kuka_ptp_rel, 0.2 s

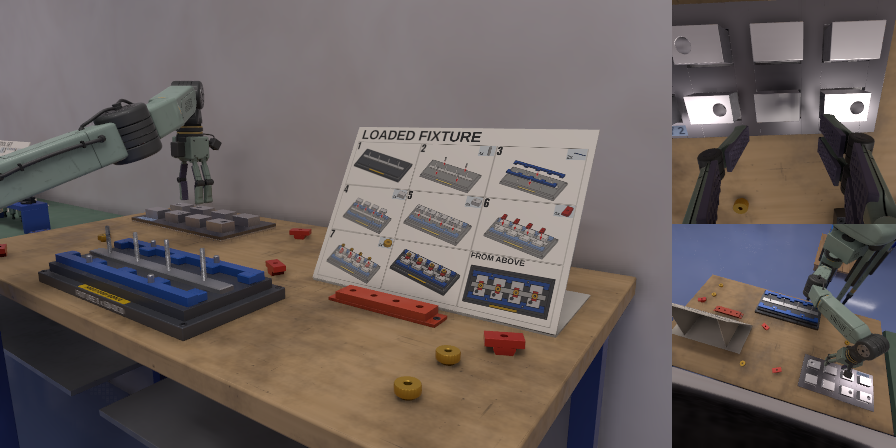R joints -19 107 -88 58 -75 101 45, 641 478 951, -2 -1 -100, 55 -84 0, 74. Torso joints 596. Base. Camera 651 -878 1164, 25 94 -22, 97 -26 -2

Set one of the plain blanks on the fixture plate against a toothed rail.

PTP_REL {A1 -1.37, A2 -1.69, A3 -1.08, A4 -1.25, A5 -1.25, A6 -1.68, A7 -2.01}
